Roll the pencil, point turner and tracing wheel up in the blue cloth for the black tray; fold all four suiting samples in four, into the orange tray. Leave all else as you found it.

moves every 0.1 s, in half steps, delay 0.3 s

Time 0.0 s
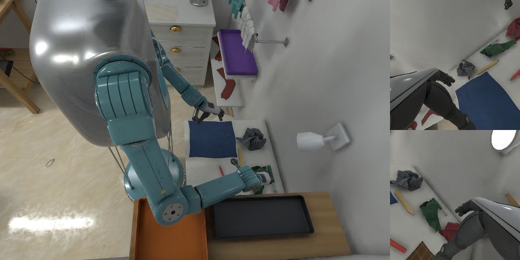C560 R581714306500600500597500524096t515488623i521606624m504606625e493647273 L536714386500600500403500476096t515512623i521394624m504394625e465657436

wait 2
B501501500
B501502500
B501503500
B502504500
B503505500
B503506500
B503507500
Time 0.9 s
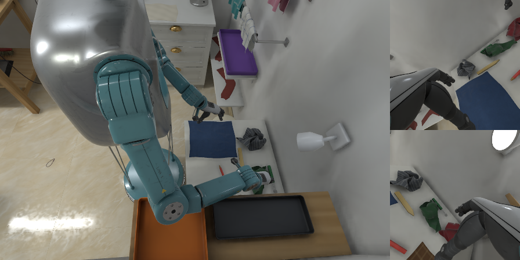C560 R581714307500600500597500524096t515488623i521606624m504606625e493647274 L536714387500600500403500476096t515512623i521394624m504394625e465657437

B504507500
B504508500
B505508500
B505509500
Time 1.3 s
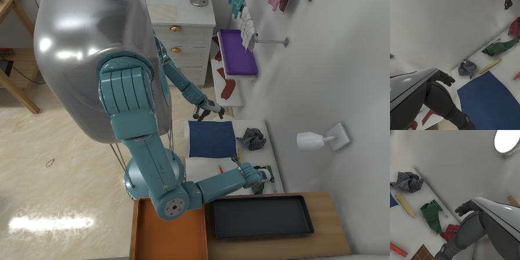C560 R582714310500600500597500524096t515488623i521606624m504606625e494647278 L537714390500600500403500476096t515512623i521394624m504394625e466657441

B505509500
B505509500
B505509500
B505509500
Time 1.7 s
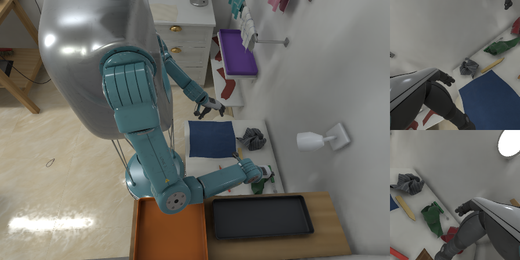C560 R583714315500600500597500524096t515488623i521606624m504606625e495647282 L538714394500600500403500476096t515512623i521394624m504394625e467657445

B505509500
B504509500
B504509500
B504508500
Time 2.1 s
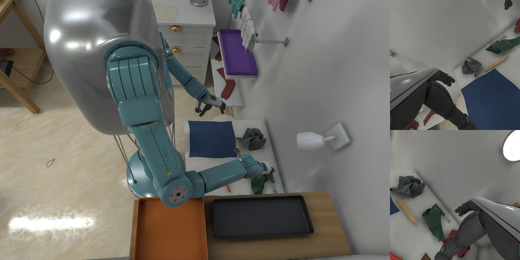C560 R584714319500600500597500524096t515488623i521606624m504606625e496647286 L539714398500600500403500476096t515512623i521394624m504394625e468657449

B504508500
B504507500
B504506500
B503505500
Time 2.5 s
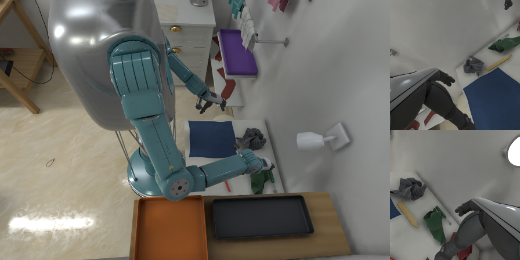C560 R585714323500600500597500524096t515488623i521606624m504606625e497647290 L540714402500600500403500476096t515512623i521394624m504394625e469657453

B502505500
B502504500
B502503500
hold
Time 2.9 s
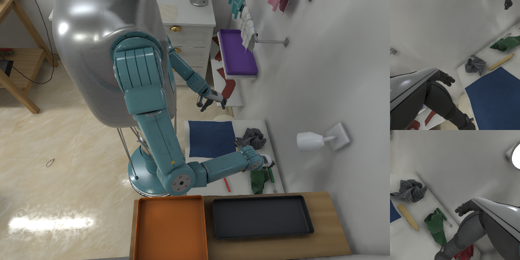C560 R586714326500600500597500524096t515488623i521606624m504606625e498647293 L541714405500600500403500476096t515512623i521394624m504394625e470657456

hold
hold
hold
hold
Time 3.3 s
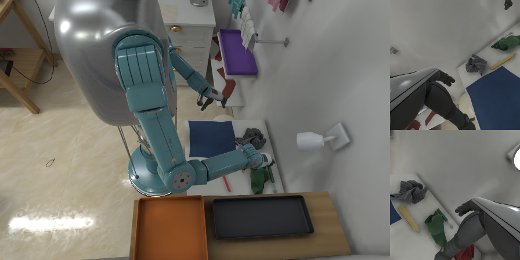C560 R586714327500600500597500524096t515488623i521606624m504606625e498647294 L541714406500600500403500476096t515512623i521394624m504394625e470657457

hold
hold
hold
hold
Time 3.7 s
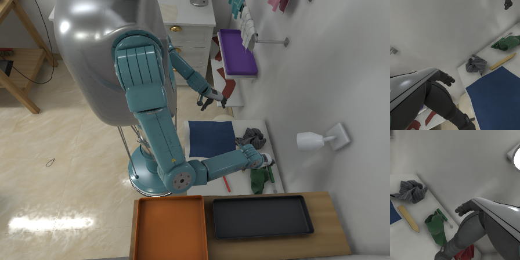C560 R586714327500600500597500524096t515488623i521606624m504606625e498647294 L541714406500600500403500476096t515512623i521394624m504394625e470657457

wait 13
R500506500 L500498500
R500512500e500512500 Le501512502
R500518500e500520500 Le502520504
R500522500e499526498 Le502526505
R500526500e500528500 Le504528505
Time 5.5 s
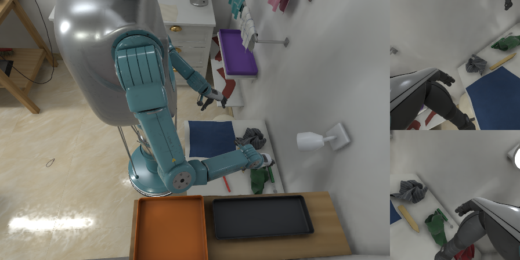C560 R586715327500600500597500524096t515488623i521606624m504606625e498648294 L541714406500600500403500476096t515512623i521394624m504394625e470658457

R500532500e500534500 Le504532505
R500536500e500538500 Le506536504
R500540500e500542500 Le506538504
R500542500e500542500 Le508540503
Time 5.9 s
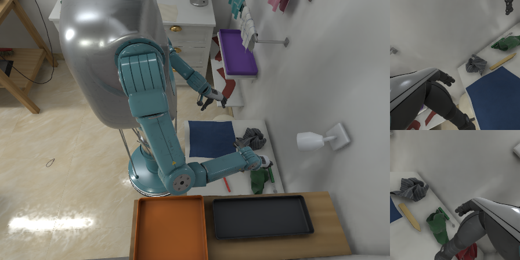C560 R586721327500600500597500524096t515488623i521606624m504606625e498654294 L541714406500600500403500476096t515512623i521394624m504394625e471664458

R500542500e500542500 Le510540502
R500544500e500542500 Le510540502
R500544500e500542500 Le511540500
R500542500e500542500 Le511540500
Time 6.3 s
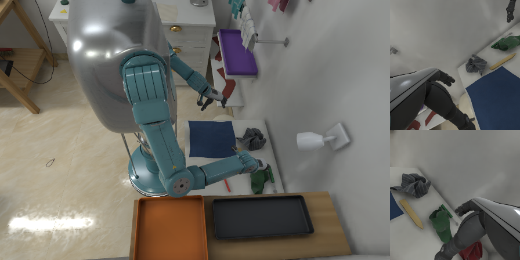C560 R586730327500600500597500524096t515488623i521606624m504606625e498663294 L541714406500600500403500476096t515512623i521394624m504394625e472672459

R498544505e498544501 Le513542499
R503498492502500499500
R504502489500500500500
R501502497
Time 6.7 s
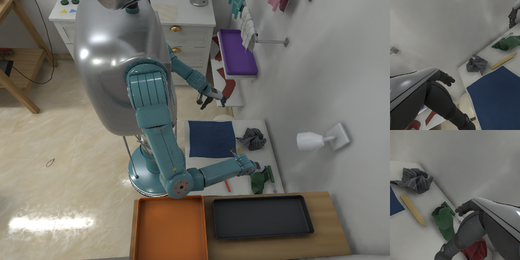C560 R586735327500600499597500524096t515488623i521606624m504606625e498668294 L541710407501600500403501476096t515512623i521394624m504394625e474677459

hold
hold
R510496509500502500500t500503501i500497501m500497500
R520492520t500508501i500492501m500491500
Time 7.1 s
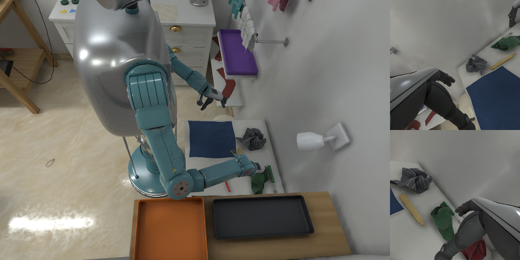C560 R587735326500600499597500524096t515488623i521606624m504606625e498668293 L541714407500600500403500476096t515512623i521394624m504394625e473677458

R526492530503504501500t500512501i500489501m500488500
R526494530t500512500i500488500m500488500
R527490525503504501500t500511500i500489500m500488500
R522490525500504500500t500512500i500489500m500488500
R532500514500508500500t500514500i500488500m500488500
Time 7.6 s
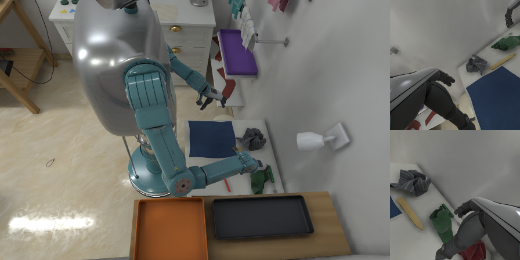C560 R590733330500600500597500522083t515498625i521596626m504596625e502669298 L541714406500600500403500476096t515512623i521394624m504394625e473677459

R547514497500510500500t500512500i500489500m500488500
R553522487500512500500t500511500i500488500m500488500
R553522486499512498500t500509500i500495500m500495500
R552520488499512498500t500502500i500494500m500495500
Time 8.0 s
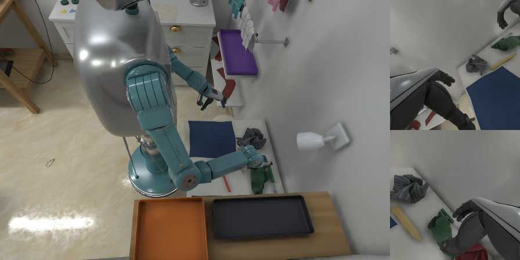C560 R597732334500600500598500518054t515512624i521581626m504582625e508670304 L541714406500600500403500476096t515512623i521394624m504394625e473677459

R548518490500512500500t500503500m500497500
R532512493500508500500t500502499i500496499m500498499
Rt501516496i500489497m500494498
Rt500501500i500498500m500499500
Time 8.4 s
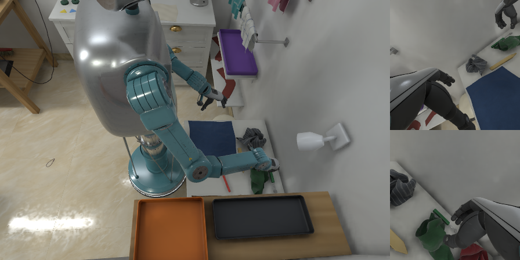C560 R608737331500600500600500509037t515521624i521572626m504573625e518667312 L541714406500600500403500476096t515512623i521394624m504394625e473677459

Rt501509498i500494499m500497499
Rt499493502i500506501m500502501
R500498500i500505501 L500498500
Re496514491 Le503512501
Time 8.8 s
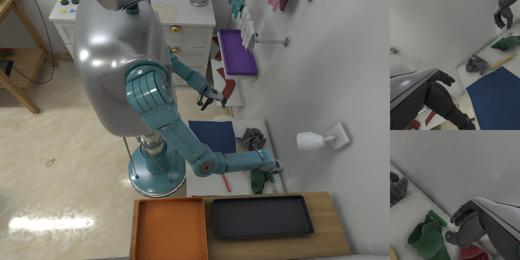C560 R610738330500600500600500507024t516528623i521565624m504569624e519667313 L541714406500600500403500476096t515512623i521394624m504394625e473677458

Re494526487 Le506522499
Re493534484 Le510530498
R502498499e495534483 Le512532497
Re495538483 Le514536496
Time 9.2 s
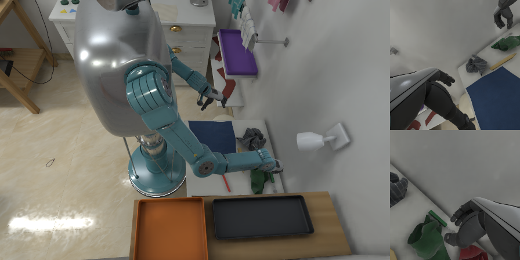C560 R610738330500600500600500507032t515524624i521570625m504570625e519670311 L541714406500600500403500476096t515512623i521394624m504394625e474680459

Re497538484 Le515538495
Re497538484 Le515536495
R500500500e498534486 L501500502e515534495
Re500528489 Le513528494
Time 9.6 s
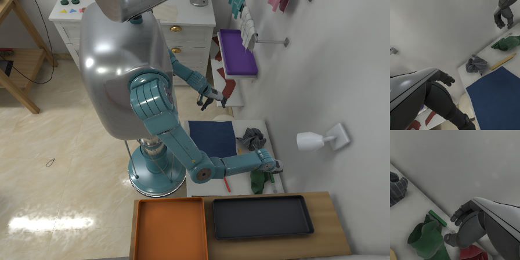C560 R610738330500600500600500507032t515523624i521570626m504570625e518677308 L541714406500600500403500476096t515512623i521394624m504394625e477687458

R500502500e501522493 L500502500e511522495
Re500514496 Le507514497
hold
hold
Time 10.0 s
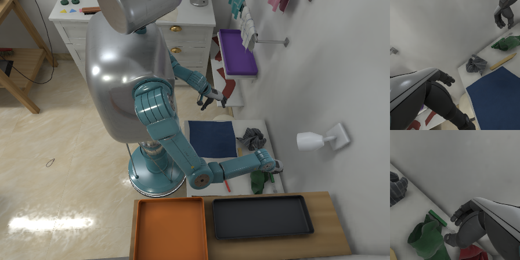C560 R610738330500600500600500507032t515523624i521570626m504570625e518684305 L541713406500600500403500476096t515512623i521394624m504394625e479693457

hold
hold
R522512499
R543520499
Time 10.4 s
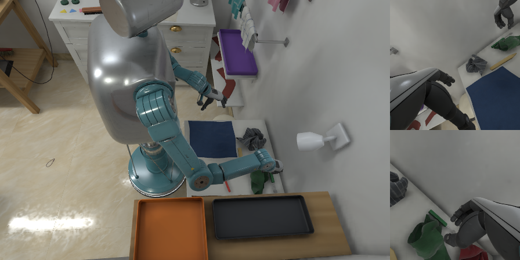C560 R610738330500600500600500507032t515523624i521570626m504570625e518684305 L541713406500600500403500476096t515512623i521394624m504394625e480694457

R554526498
R552526499
R552524499
R549522498
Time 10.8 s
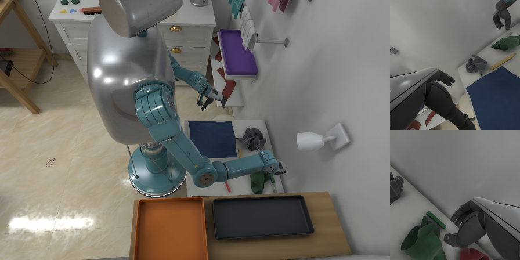C560 R618741330500600500600500507032t515523624i521570626m504570625e524682310 L541714406500600500403500476096t515512623i521394624m504394625e480694457

R530514500
R511506500
hold
hold
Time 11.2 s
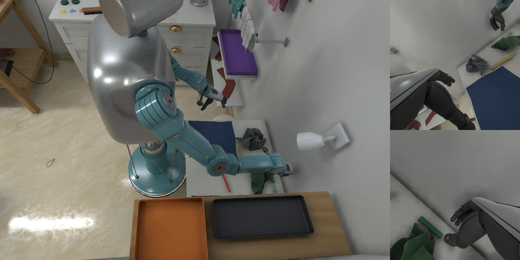C560 R627746330500600500600500507032t515523624i521570626m504570625e535676318 L541714407500600500403500476096t515512623i521394624m504394625e480694457

R499500498500502500500
L500504500
Re493518490 L500512500e500512500
R500498500e493530484 L500522500e503524501
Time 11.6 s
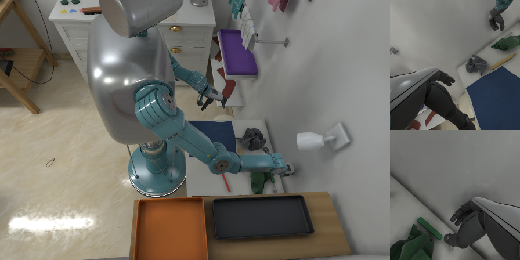C560 R627746329500600500600500507032t515523624i521570626m504570625e535676318 L541714406500600500403500476096t515512623i521394624m504394625e480694457

Re491538480 L500528500e504532500
Re493540479 L500532500e504534500
Re493544479 L500536500e502540499
Re496544480 L500540500e504542498
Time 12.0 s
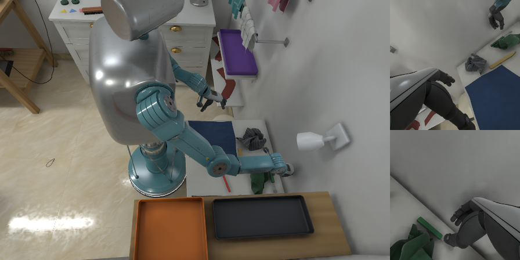C560 R627745329500600500600500506032t515523624i521570626m504570625e534681316 L541718406500600500403500476096t515512623i521394624m504394625e480698457

R500500500e496544482 L500540500e504542500
Re499542483 L500538500e504542500
R500500500e500538485 L500534500e504538500
Re501530488 L500530500e504534498
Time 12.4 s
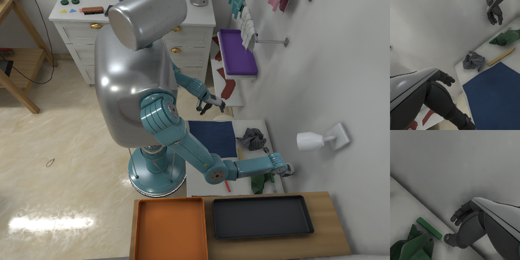C560 R627746329500600500600500506032t515523624i521570626m504570625e533690312 L541726406500600500403500476096t515512623i521394624m504394625e480707457

R500502500e502524490 L500524500e502526499
Re502516495 L500518500e502518499
Le502510499
hold
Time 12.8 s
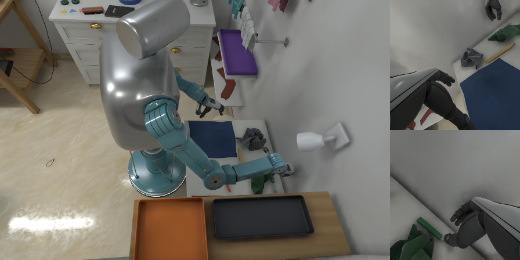C560 R627746329500600500600500506032t515523624i521570626m504570625e533697309 L541733406500600500403500476096t515512623i521394624m504394625e481714457

hold
R501504502
R503520501
R504534500
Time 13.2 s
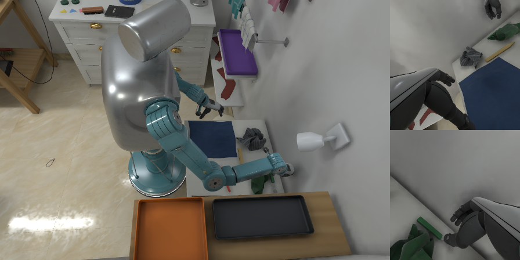C560 R627746329500600500600500506032t515523624i521570626m504570625e533698308 L541733406500600500403500476096t515512623i521394624m504394625e481715457

R504544498
R504544500
R503544501499498498500
R503542501
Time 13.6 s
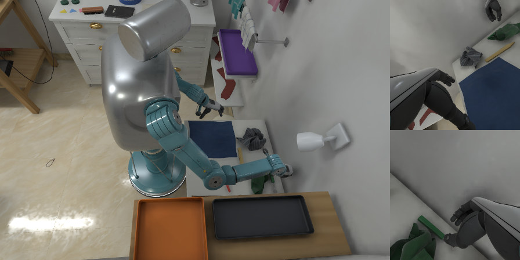C560 R628753329500600500600500506032t515523624i521570626m504570625e533698310 L541734406500600500403500476096t515512623i521394624m504394625e481715457

R502534499
R500524500
R500520500
R500520500
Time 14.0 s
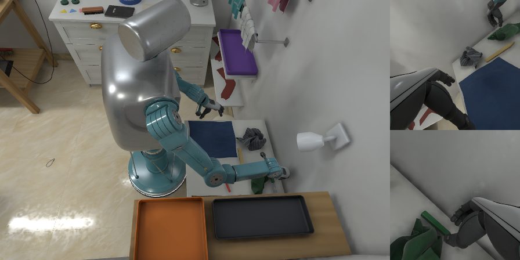C560 R628760329500600500600500507032t515523624i521570626m504570625e534699313 L541734406500600500403500476096t515512623i521394624m504394625e481716457

R500520500
R500518500
R500512500
hold
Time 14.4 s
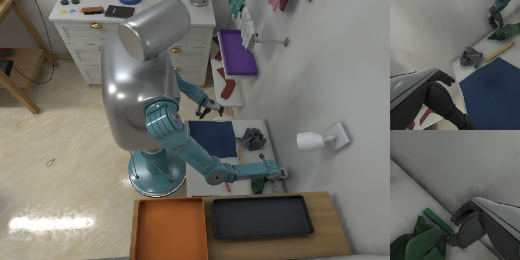C560 R628764329500600500600500507032t515523624i521570626m504570625e535699315 L541734406500600500403500476096t515512623i521394624m504394625e481716457

hold
hold
R500502500
R500506500
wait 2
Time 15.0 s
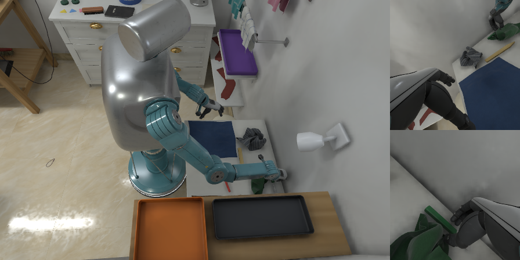C560 R628766329501600500600499507032t515523624i521570626m504570625e535699316 L541734406500600500403500476096t515512623i521394624m504394625e481716457

hold
R500502500
R500506500
hold
hold
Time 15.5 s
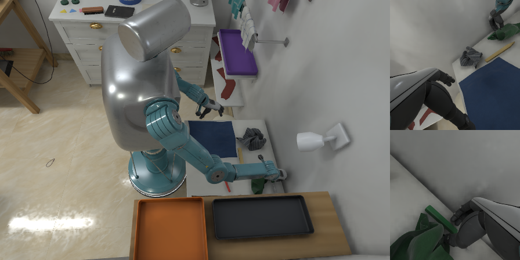C560 R628766329501600500600499507032t515523624i521570626m504570625e535699316 L541734406500600500403500476096t515512623i521394624m504394625e481716457

hold
Rt501506500i500495500m500496500
Ri500494500m500495500
Rt500506500i500494500
Rt500505500i500494500m500495500
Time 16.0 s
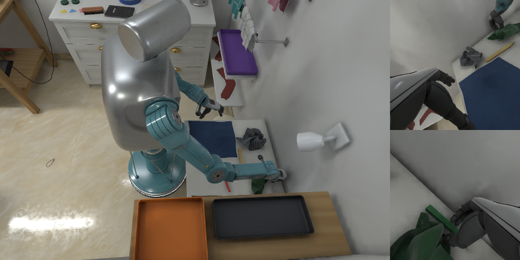C560 R628767329501600500600500507031t515524625i521570626m504570625e536699317 L541734406500600500403500476096t515512623i521394624m504394625e481716457

Rt500505500i500494500m500495500
Rt500505500i500494500m500495500
Rt500505500i500494500m500495500
Rt500501499i500499499m500495500
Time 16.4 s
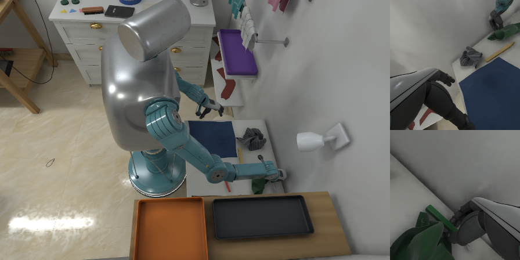C560 R628767329500600500600500507016t515531625i521561626m504562625e536699317 L541734406500600500403500476096t515512623i521394624m504394625e481716457

Rt500500499m500495500
Rt500508498i500493498m500499499
Rt501515496i499490497m500498498
Rt502520494i499487496m500496497
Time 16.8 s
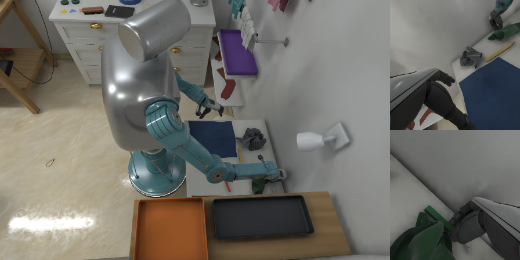C560 R628767329500600500600500507014t515530625i521560625m504558626e536699317 L541734406500600500403500476096t515512623i521394624m504394625e481716457

hold
hold
R502500499
hold
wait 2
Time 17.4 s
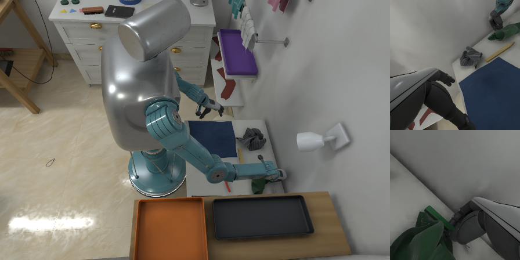C560 R628767329501600500600500507011t515532624i521558626m504559625e536699317 L541734406500600500403500476096t515512623i521394624m504394625e481716457

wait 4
R502492499
R500486500
R500482500
R500482500
R502480499
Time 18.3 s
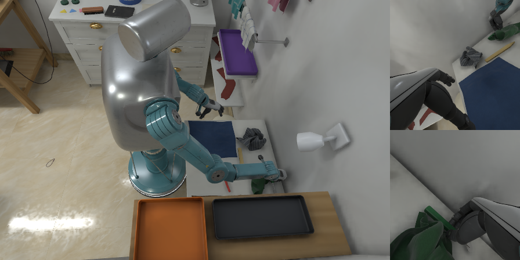C560 R629766329501600500600499507011t515532624i521558626m504559625e536699316 L541734406500600500403500476096t515512623i521394624m504394625e481716457

R500482500
R500482500
R500482500
hold
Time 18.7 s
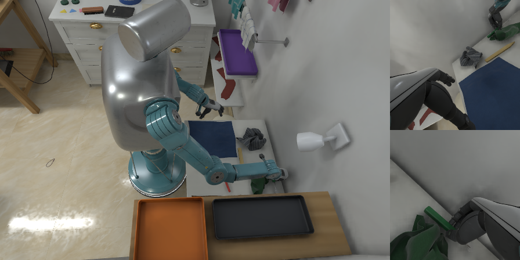C560 R629762329501600500600499507011t515532624i521558626m504559625e535699314 L541734406500600500403500476096t515512623i521394624m504394625e481716457

R500496500
hold
hold
R497476503 L500490515500506500500
